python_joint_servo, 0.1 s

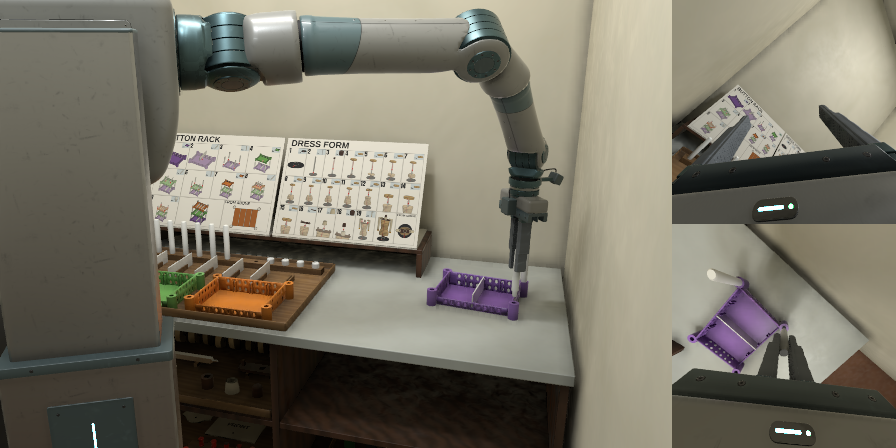R joints 63 101 -116 67 -58 46 -138, 171 -873 134, 0 1 -100, -100 0 0, 15. L joints -8 21 -23 121 -20 9 94, 524 67 347, 74 -56 37, -57 -25 78, 128. Torso joints 831. Base. Camera -1023 -166 624, 93 -22 -28, -23 -97 0
right.servo_j([1.102, 1.755, -2.021, 1.174, -1.008, 0.806, -2.405])
right.gripper.move(0.015)
left.servo_j([-0.146, 0.360, -0.409, 2.115, -0.341, 0.159, 1.641])
left.gripper.move(0.128)
torso.move(0.831)
base.move(0.000, 0.000, 0.000)

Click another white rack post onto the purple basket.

right.servo_j([1.102, 1.725, -2.071, 1.151, -0.957, 0.770, -2.433])
right.gripper.move(0.000)
